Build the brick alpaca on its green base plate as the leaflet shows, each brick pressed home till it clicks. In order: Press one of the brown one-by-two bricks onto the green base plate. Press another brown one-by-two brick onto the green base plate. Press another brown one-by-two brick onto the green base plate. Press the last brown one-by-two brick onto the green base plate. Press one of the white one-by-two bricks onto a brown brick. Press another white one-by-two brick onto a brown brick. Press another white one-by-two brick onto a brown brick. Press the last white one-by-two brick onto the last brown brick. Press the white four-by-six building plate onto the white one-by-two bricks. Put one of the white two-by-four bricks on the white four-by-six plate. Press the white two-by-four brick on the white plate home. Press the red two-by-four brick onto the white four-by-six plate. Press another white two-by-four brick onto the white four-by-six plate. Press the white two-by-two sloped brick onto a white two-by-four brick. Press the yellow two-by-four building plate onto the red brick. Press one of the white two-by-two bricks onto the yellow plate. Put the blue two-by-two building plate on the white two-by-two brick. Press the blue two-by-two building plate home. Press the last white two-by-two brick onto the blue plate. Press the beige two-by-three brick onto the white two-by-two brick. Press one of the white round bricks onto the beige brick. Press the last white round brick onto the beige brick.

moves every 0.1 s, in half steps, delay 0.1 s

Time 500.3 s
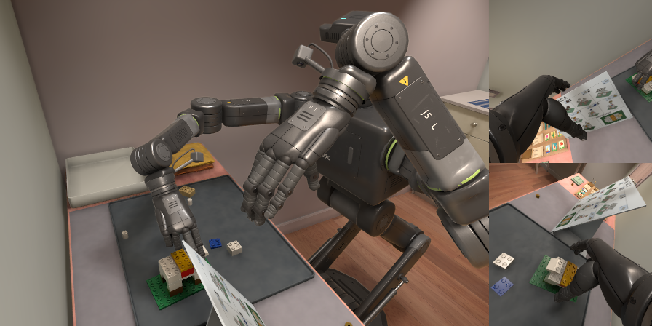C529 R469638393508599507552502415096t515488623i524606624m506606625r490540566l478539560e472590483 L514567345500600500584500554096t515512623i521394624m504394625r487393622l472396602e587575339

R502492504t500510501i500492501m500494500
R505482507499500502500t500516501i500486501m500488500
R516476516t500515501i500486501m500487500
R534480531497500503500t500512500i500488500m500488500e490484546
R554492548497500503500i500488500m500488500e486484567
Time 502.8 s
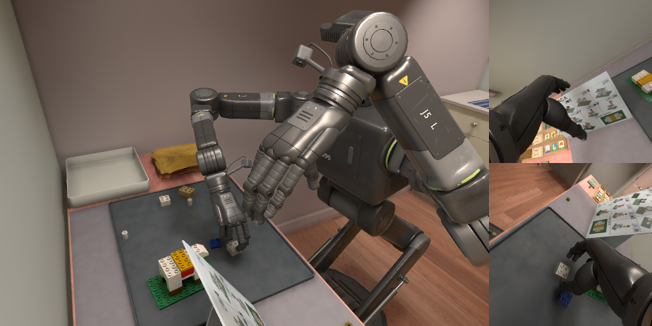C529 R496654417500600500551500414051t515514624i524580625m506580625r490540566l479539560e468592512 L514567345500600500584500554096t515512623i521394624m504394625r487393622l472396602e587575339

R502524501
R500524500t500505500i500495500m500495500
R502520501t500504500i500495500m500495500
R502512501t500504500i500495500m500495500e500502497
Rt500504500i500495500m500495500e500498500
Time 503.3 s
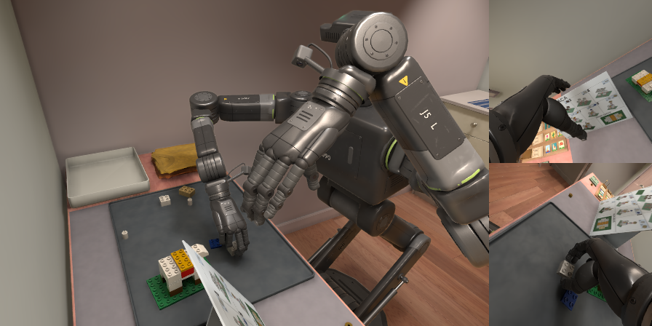C529 R496660417500600500551500414037t515520624i524572625m506572625r490540566l479539560e468595511 L514568345500600500584500554096t515512623i521394624m504394625r487393622l472396602e587575339

Rt500504500i500495500m500495500
Rt500504500i500495500m500495500
Rt500504500i500495500m500495500
Rt500501500i500499500m500499500
Rt501511497i499495498m500496498r500500499l500500499
Rt502521494i498491497m500492496r500500497l500500497
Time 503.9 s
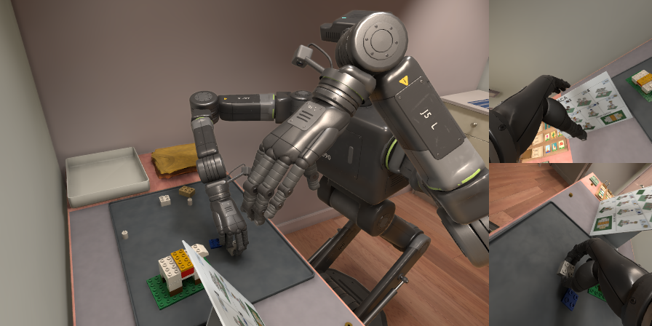C529 R496660417500600500551500414028t515523625i524567626m506567625r490540566l479539559e468595511 L514567345500600500584500554096t515512623i521394624m504394625r487393622l472396602e587575339

Rt503528491i498487496m500488495
Rr500500497
Ri499486496m499488496r500500497l501501498
Rt502526492l501501498
R500488503i498486496r500500497l501501498
R500470503r500500497l500500498
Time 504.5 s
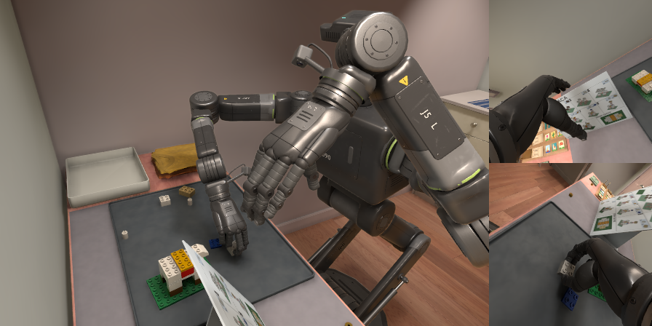C529 R496660417500600500551500414026t515526624i524566625m506567625r490540561l479540555e468594511 L514567345500600500584500554096t515512623i521394624m504394625r487393622l472396602e587575339

R495442496
R486418488r500501497l500500498e500462497
R469410474500498500500e500462484
R447414458e501470464
R430428444500498500500r499501499l500501499e502482444
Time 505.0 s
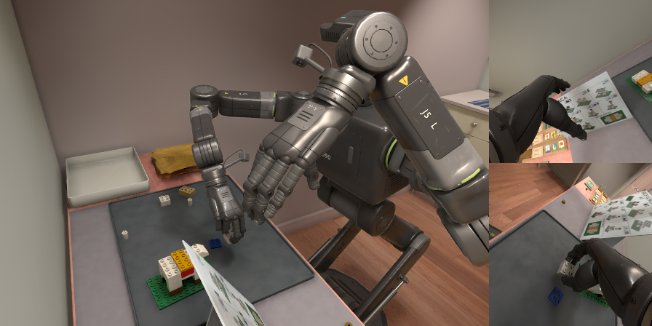C529 R493646414500600500551500414026t515526624i523567625m506567625r490540557l479540553e468588510 L514567345500600500584500554096t515512623i521394624m504394625r487393622l472396602e587575339

R417442434500498500500e505488429
R413458430e508498418
R410472427499498502500r500502499l500501499e514504405
R411486428499498502500e521510397
R417500434e529514394
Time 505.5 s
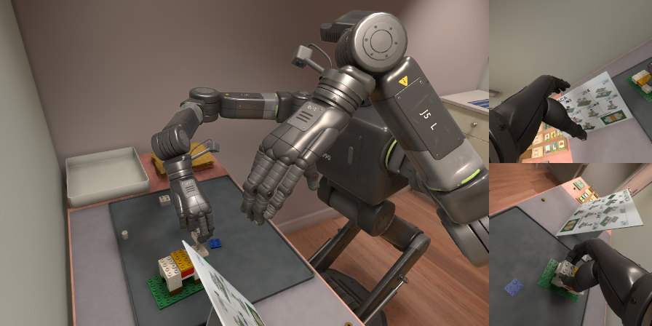C529 R473633397500600500553500415026t515526624i523567625m506567625r490542556l478542552e470586492 L514568345500600500584500554096t515512623i521394624m504394625r487393622l472396602e587575339

R433516446499498502500e534520400
R453530466e530522426
R473536483
R487528494
R494516501
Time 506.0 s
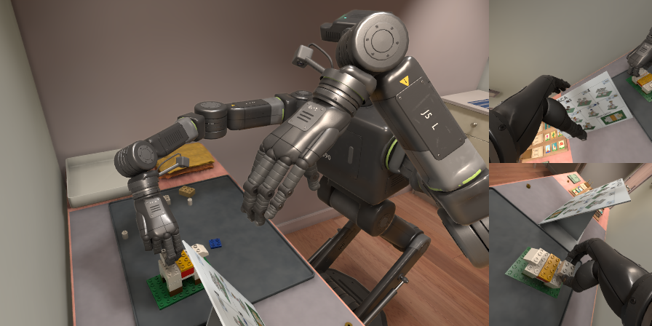C529 R458638385500600500555500416026t515526624i523567625m506567625r490543556l478542551e478591471 L514567344500600500584500554096t515512623i521394624m504394625r487393622l472396602e587574339

R497508503
R502504504
hold
hold
hold
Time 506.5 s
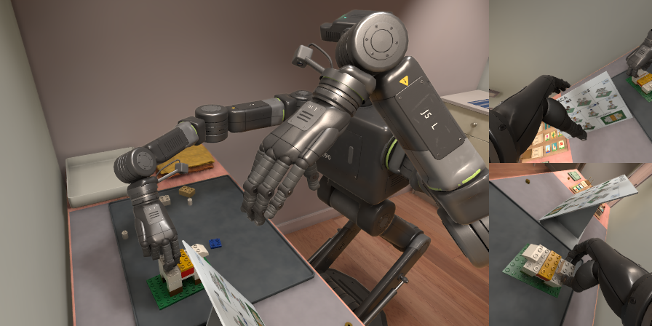C529 R458640384500600500554500416026t515526624i523567625m506567625r490543556l478542551e477592472 L514568345500600500584500554096t515512623i521394624m504394625r487393622l472396602e587574339

hold
R500498503
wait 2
R503498505
R506500508500500497500
R505504507
R503504505
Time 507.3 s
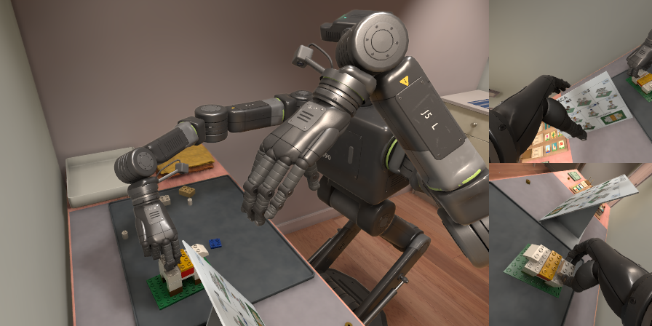C529 R458641385501600500554499416026t515526624i523567625m506567625r490543556l478542551e477592472 L514567345500600500584500554096t515512623i521394624m504394625r487393622l472396602e587574339

R503504503
R503504503
R502506501
R500506503
R500510503
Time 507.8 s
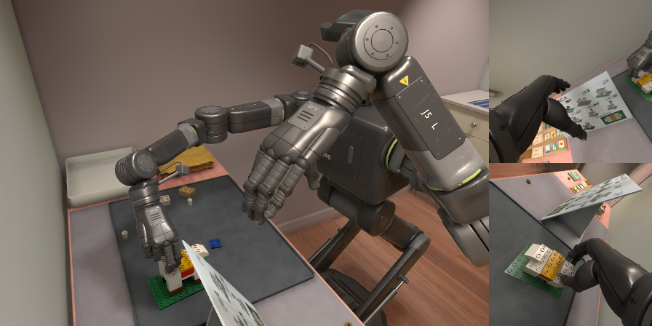C529 R459642385501600500554499416026t515526624i523566625m506567625r490543556l478542551e477593472 L514567345500600500584500554096t515512623i521394624m504394625r487393622l472396602e587574339

R500516503
R500522503
R500524503
hold
hold
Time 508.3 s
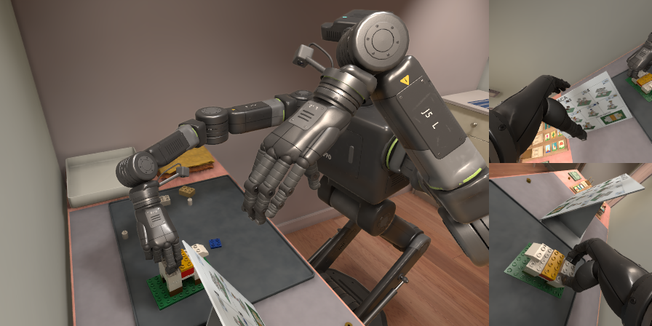C529 R459643385501600499554499416026t515526624i523566625m506566625r490543556l478542551e477594472 L515567345500600500584500554096t515512623i521394624m504394625r487393622l472396602e587575339

hold
R500516503t501514496i499493498m500494498
R500510503t500501500i500500501m500500501
R500504503t500499500i500501500m500501500
R499498504t500499500i500502500m500502500
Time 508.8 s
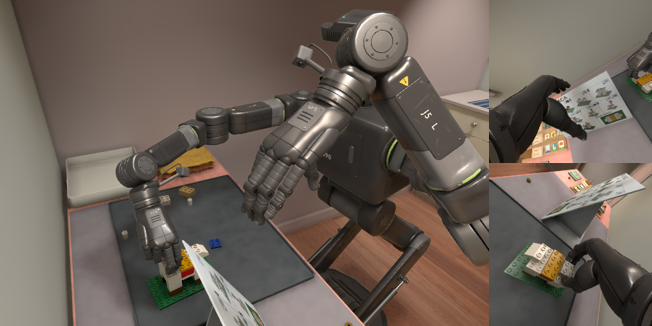C529 R459643385501600500554499416028t515524624i523567626m506567625r490543556l478542551e477594472 L514568345500600500584500554096t515512623i521394624m504394625r487393622l472396602e587575339

Rt500499500i500502500m500502500
R502492504t500498500i500503500m500503500
R503484505t500496500i500505500m500505500r500499504l501498502
R505474507t500497500l500499503
R508470515500504500500r500498507l501498506
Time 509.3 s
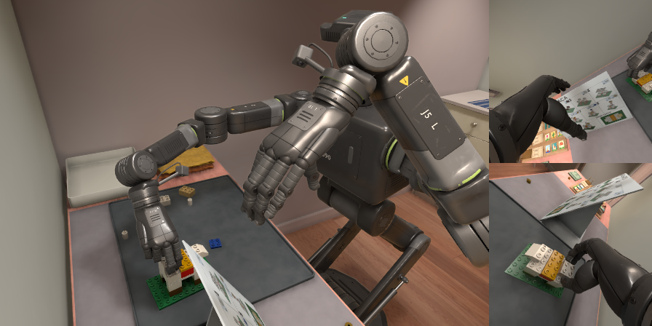C529 R459641385501600500554499416037t515520624i524573625m506573625r490542559l478541553e477593473 L514567345500600500584500554096t515512623i521394624m504394625r487393622l472396602e587574339

R515470523l500499503e483478536
R515476526500504500500r500500503
R513482522500504500500r500500502l501499503
R508490512r500500502l501499503
R505496507
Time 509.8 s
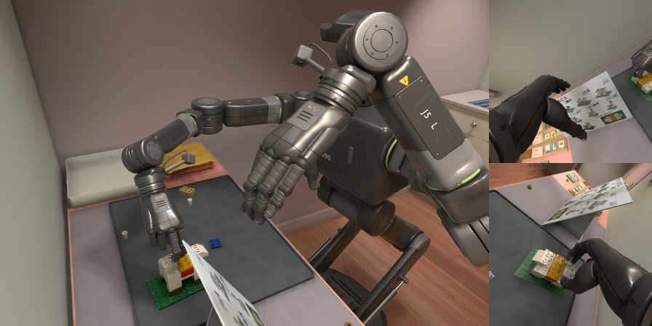C529 R461636389501600500552500414039t515520624i524574625m506574625r490541564l479539557e473589480 L514567345500600500584500554096t515512623i521394624m504394625r487393622l472396602e587575339

Rr500500502l500500502
R500498503r500499501
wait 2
Rt500499500i500502500
Rt500493502i499510502m500492496
Rt500481502i496518502m499478480
